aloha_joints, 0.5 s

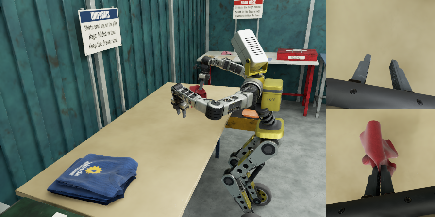R joints 100 32 -76 108 92 -102 75, 426 -93 1024, 21 0 -98, 1 -100 0, 4. L joints 90 67 -80 100 109 -85 -82, 444 276 959, 5 -38 -93, -90 39 -21, 39. Torso joints 346. Base. Camera -108 1711 1620, 40 -84 -37, -91 -41 -5
[1.567, 1.176, -1.392, 1.737, 1.895, -1.490, -1.439, 0.35, 1.737, 0.552, -1.329, 1.877, 1.601, -1.785, 1.313, 0.04, 0.346, 0.000, 0.000, 0.000]

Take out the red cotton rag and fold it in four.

[1.565, 1.176, -1.393, 1.737, 1.895, -1.488, -1.440, 0.35, 1.752, 0.300, -1.374, 1.716, 1.569, -1.754, 1.403, 0.00, 0.347, 0.000, 0.000, 0.000]
